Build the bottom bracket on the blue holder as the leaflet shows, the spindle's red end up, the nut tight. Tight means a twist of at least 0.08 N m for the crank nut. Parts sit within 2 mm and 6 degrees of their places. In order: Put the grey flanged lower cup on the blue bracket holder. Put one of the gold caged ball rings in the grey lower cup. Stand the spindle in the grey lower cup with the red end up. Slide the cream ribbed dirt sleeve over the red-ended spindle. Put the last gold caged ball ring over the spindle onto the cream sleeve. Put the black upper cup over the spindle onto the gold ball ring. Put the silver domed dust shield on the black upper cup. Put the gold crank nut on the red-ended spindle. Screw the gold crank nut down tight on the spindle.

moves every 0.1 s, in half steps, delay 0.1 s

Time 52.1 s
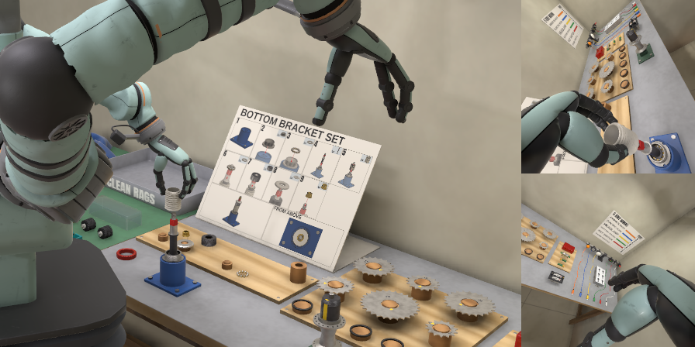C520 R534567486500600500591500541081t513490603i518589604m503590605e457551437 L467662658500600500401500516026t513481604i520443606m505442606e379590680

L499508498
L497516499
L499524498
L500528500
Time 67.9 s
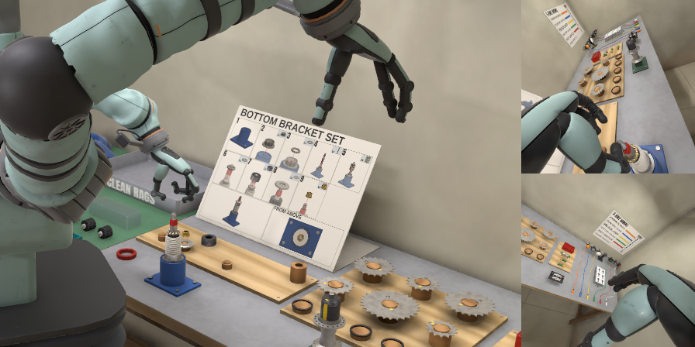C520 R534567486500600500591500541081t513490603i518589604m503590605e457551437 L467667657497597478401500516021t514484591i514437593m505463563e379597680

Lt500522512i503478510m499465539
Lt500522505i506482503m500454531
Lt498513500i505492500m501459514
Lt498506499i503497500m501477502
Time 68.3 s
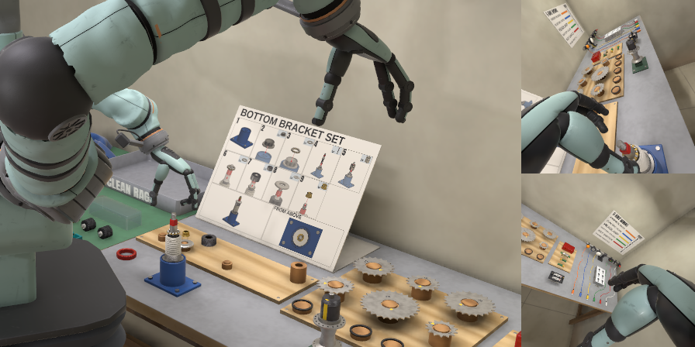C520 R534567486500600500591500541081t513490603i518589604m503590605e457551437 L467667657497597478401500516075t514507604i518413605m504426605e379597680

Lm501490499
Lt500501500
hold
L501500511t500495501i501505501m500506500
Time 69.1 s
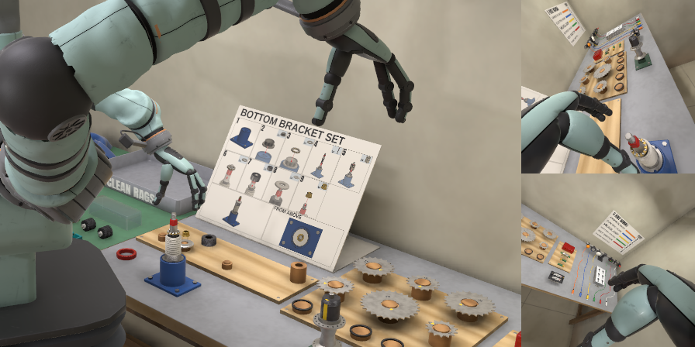C520 R534567486500600500591500541081t513490603i518589604m503590605e457551437 L469669662497598480401501517067t513502605i520423606m505421605e380600681

L525534582511500499500t500495499i500504500m500505500e528538501
L525540587512500498500t500498499i500504500m500504500e534540500
L525546587514500497500t500497500m500503500
L525550582514500497500i500503500
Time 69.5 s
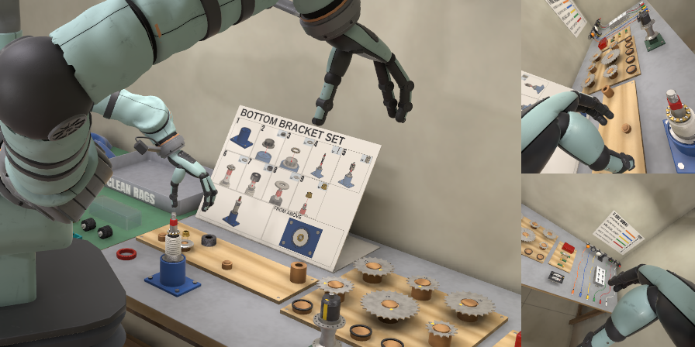C520 R534567486500600500591500541081t513490603i518589604m503590605e457551437 L476679682498599487401500517051t513493605i520429605m505430605e388612680

L524554576515500499500i500501500
L520552566513500499500t500497500i500501500m500502500
L516548555511500499500t500493500i500503500m500504500
L512538543511500499500t500499500i500499500m501500500
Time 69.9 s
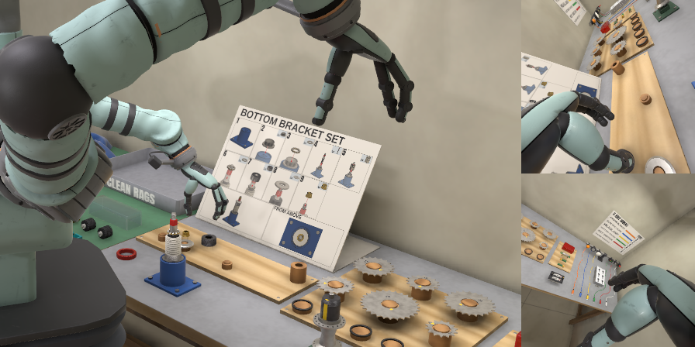C520 R534567486500600500591500541081t513490603i518589604m503590605e457551437 L481690697499600495402500518048t513491605i520431605m505430605e397621678

L507530530m500499500
L505518518506498499500t500503500i500498500m500498500
hold
hold
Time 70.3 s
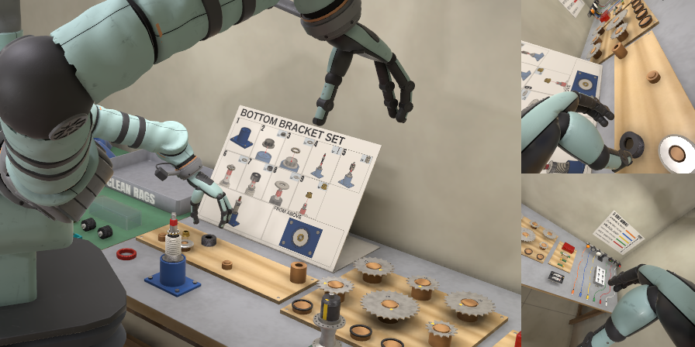C520 R534567486500600500591500541081t513490603i518589604m503590605e457551437 L483698704500600499401500517047t513490605i520431605m505431605e404627675

hold
L498512501
L498528501
L499534498
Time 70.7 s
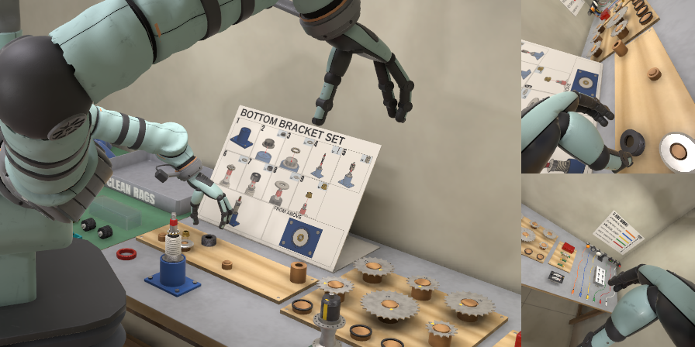C520 R534567486500600500591500541081t513490603i518589604m503590605e457551437 L483699705500600500401500517047t513491605i520430605m505431605e404628675

L499534498
L499528498
L497518499
L497506499
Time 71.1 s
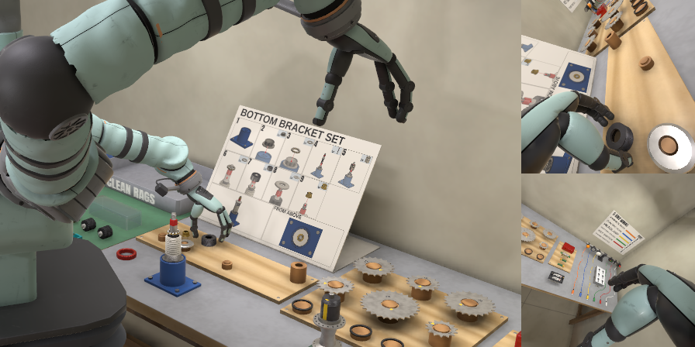C520 R535567486500600500591500541081t513490603i518589604m503590605e457551437 L483707704500600500401500517048t513491605i520430605m505431605e409633671

hold
hold
Lt500495500i500505500m500505500
hold
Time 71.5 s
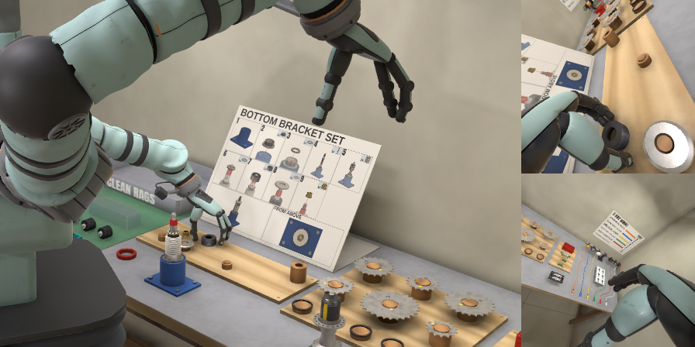C520 R534567486500600500591500541081t513490603i518589604m503590605e457551437 L483708705500600500401500517047t513491605i520431605m505431605e409633671

Lt500495500i500505500m500505500
Lt500496500i500505500m500505500
Lt500496500i500505500m500505500
Lt500496500i500506500m500505500
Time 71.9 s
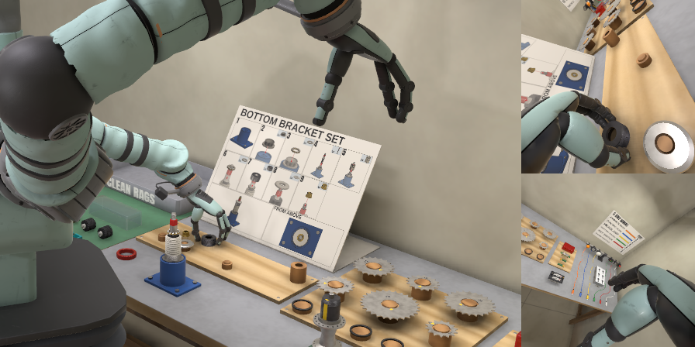C520 R534567486500600500591500541081t513490603i518589604m503590605e457551437 L483708705500600500401500517035t513485605i520438606m505438605e409633671

Lt500495500i500506500m500505500
Lt500499500i500501500m500501500
Lt500495499i500502499m500502499
Lt501490498i499504499m500503499
Lt501487497i499505498m500505498
Lt501489498
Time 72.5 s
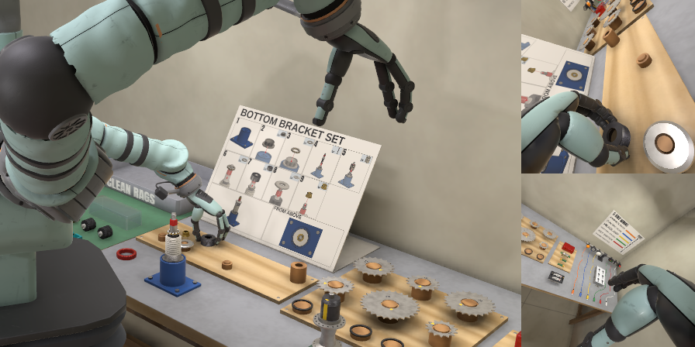C520 R534567486500600500591500541081t513490603i518589604m503590605e457551437 L483708705500600500401500517030t513483605i520441605m505440605e409633671

L499488498t501488498i499507499m500506498
L499474498
L495456496
L492442486
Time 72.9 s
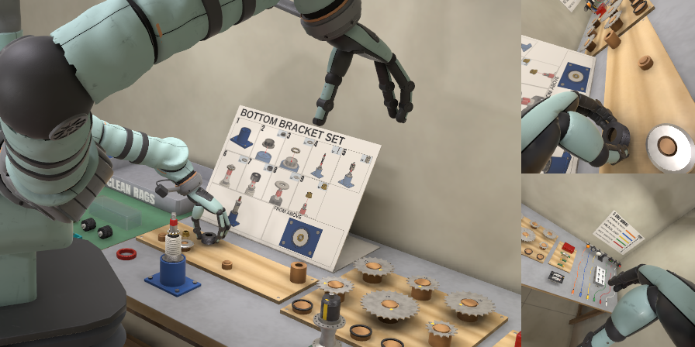C520 R535567486500600500591500541081t513490603i518589604m503590605e457551437 L483705704500600500401500517029t513482605i520441606m506441605e405630673

L489434467e449450528
L482430446
L475430429
L473428421
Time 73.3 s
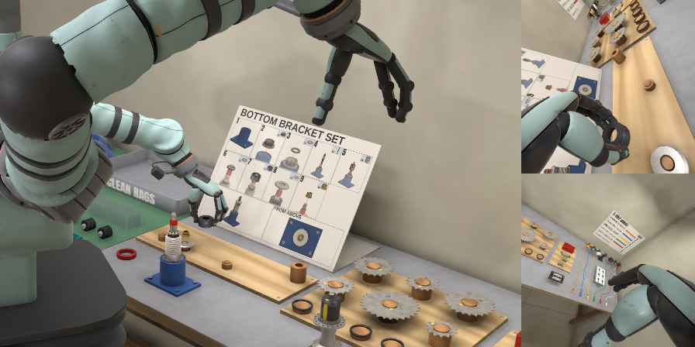C520 R534567486500600500591500541081t513490603i518589604m503590605e457551437 L481692698500600501401500517029t513482605i520441606m506441605e396621678

L474430419
L474428419
L474432419
L474438419
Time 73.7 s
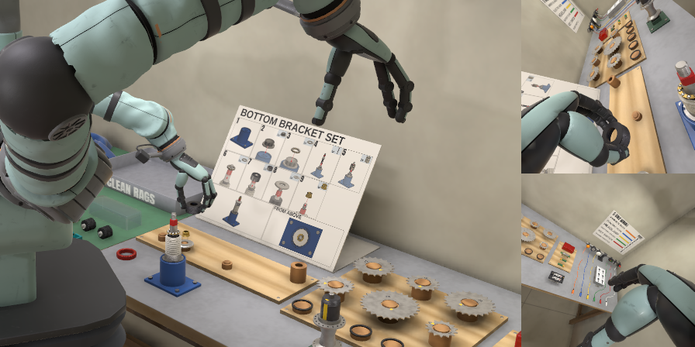C520 R534567486500600500591500541081t513490603i518589604m503590605e457551437 L475677680500600501401500517029t513482605i520441606m506441605e385605681

L474452423
L477472428
L482488442
L486498458
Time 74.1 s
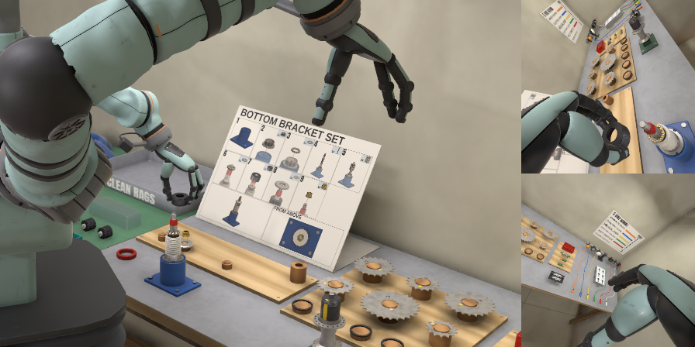C520 R534567485500600500591500541081t513490603i518589604m503590605e457551437 L469667662500600501401500517029t513482605i520441606m506441605e379595681

L491502475
L496500489
hold
hold
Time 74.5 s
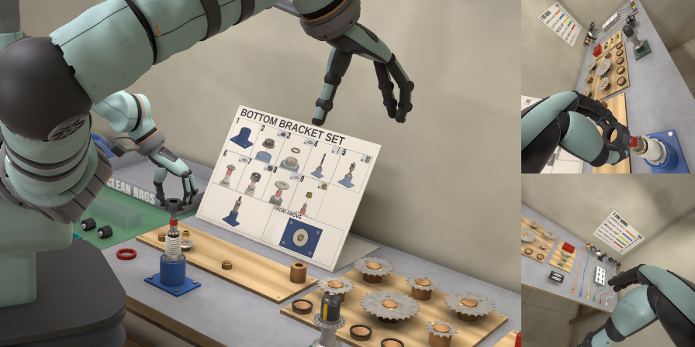C520 R534567486500600500591500541081t513490603i518589604m503590605e457551437 L467668658500600500401500517029t513482605i520441606m506441605e379596680

L500498500496500500500
L502502499492500502500
L500508500
L500514500
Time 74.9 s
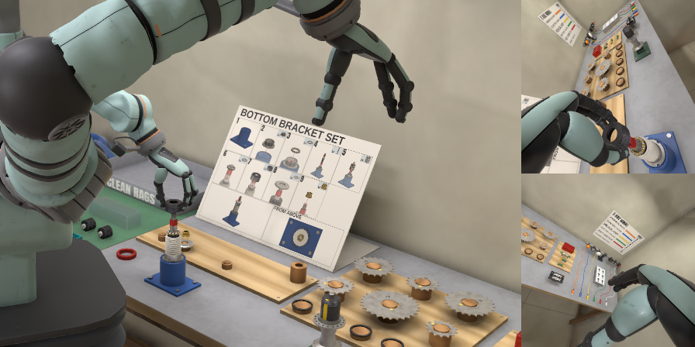C520 R534567486500600500591500541081t513490603i518589604m503590605e457551437 L467668657499600497401500517029t513482605i520441606m506441605e379596681

L500520500
L497520499
L497520499
L497522499
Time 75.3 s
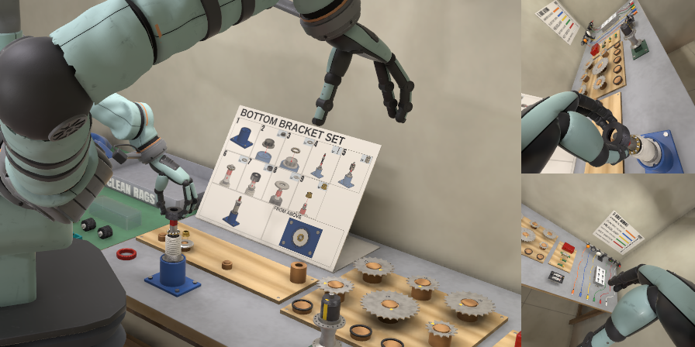C520 R534567486500600500591500541081t513490603i518589604m503590605e457551437 L467673657499600497401500517029t513482605i520441606m506441605e380600681

L499522498
L499520498
L500520500
L500520500
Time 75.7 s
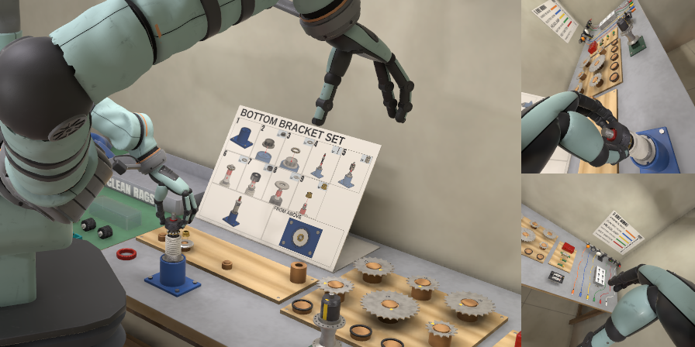C520 R534567486500600500591500541081t513490603i518589604m503590605e457551437 L467679657499600497401499517029t513482605i520441606m506441605e381605680

L498516501
L497512499
L499506498
hold
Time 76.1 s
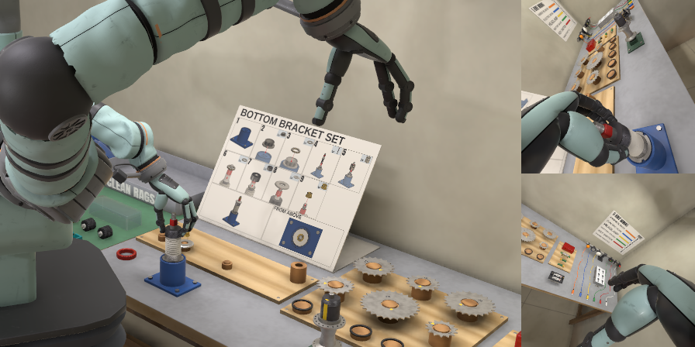C520 R534567486500600500591500541081t513490603i518589604m503590605e457551437 L467683657499600497401499517029t513482605i520441606m506441605e381608680

hold
Lt500491498i500505499m500504499
Lt500497500i500502500m500501500
Lt500501500i500499500m500499500
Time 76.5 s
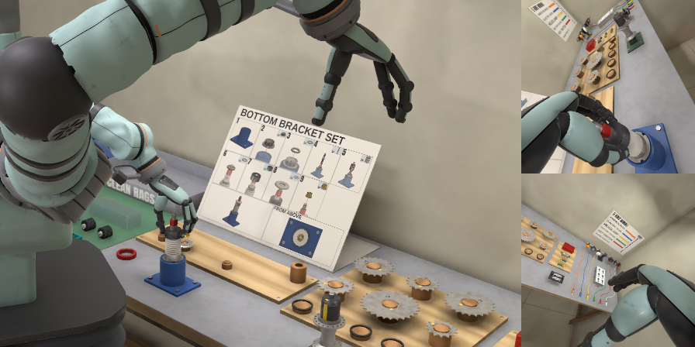C520 R534567486500600500591500541081t513490603i518589604m503590605e457551437 L467683657499600497401500517029t513483605i520441606m506441605e381608680

Lt500501500i500498500m500499500
Lt500501500i500498500m500498500
Lt500502500i500497500m500497500
Lt500505500i499494500m500494500
Li500494500
Lt500502500
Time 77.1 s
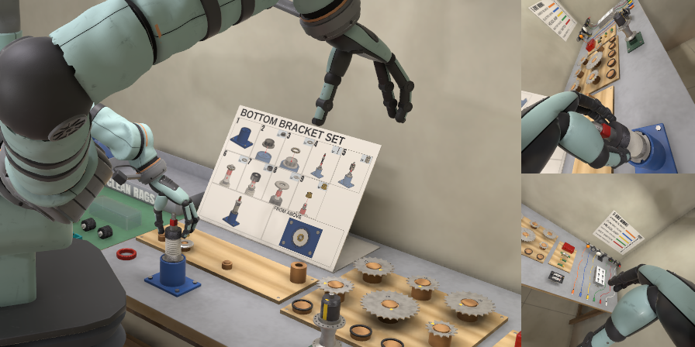C520 R534567486500600500591500541081t513490603i518589604m503590605e457551437 L467683657499600497401499517041t513488605i520435606m506434605e381608680

hold
L498494501
L498482501
L499466498
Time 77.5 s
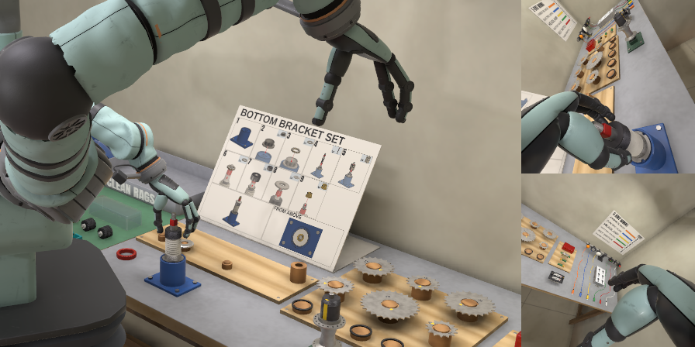C520 R534567486500600500591500541081t513490603i518589604m503590605e457551437 L467682658499600497401500517043t513488605i520433606m506433605e381606680

L499450498i500501500
L499442498
L499446498
L498456501
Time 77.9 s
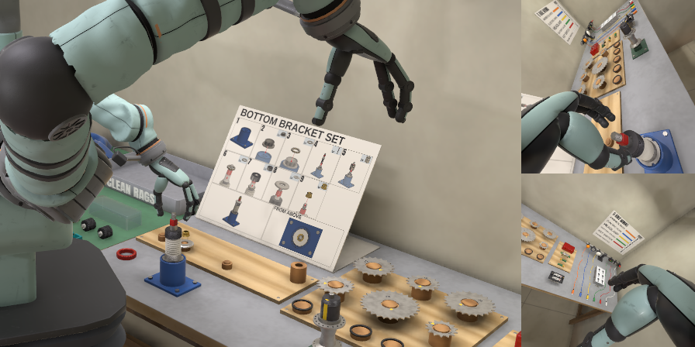C520 R534567486500600500591500541081t513490603i518589604m503590605e457551437 L467670657499600497401500517042t513488605i520434606m506433605e380598681

L498474501
L499490498
L499496498
hold
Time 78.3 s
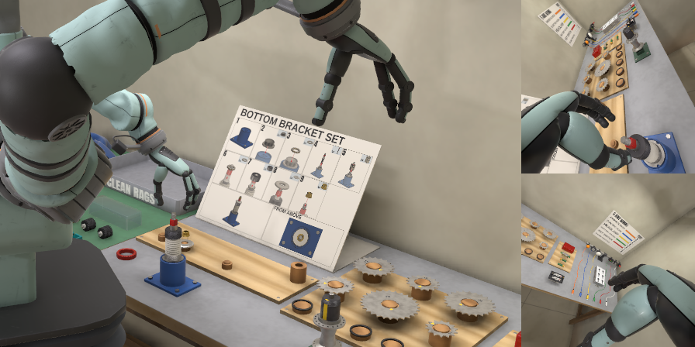C520 R534567486500600500591500541081t513490603i518589604m503590605e457551437 L467667657499600497401499517042t513488605i520434606m506433605e379596681

L499498503t500502500i500497500m500498500
L500506516500492500500t500505500i500495500m500495500
L501514531500486500500
L502520545502480499500
